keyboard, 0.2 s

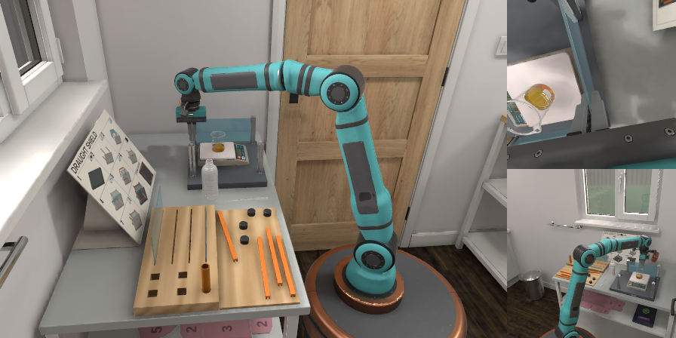R -220 656 1366, 0 100 0, -99 0 -11, 2. Base. Camera 1572, 1 50 87, 100 -2 0

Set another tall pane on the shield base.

> x2
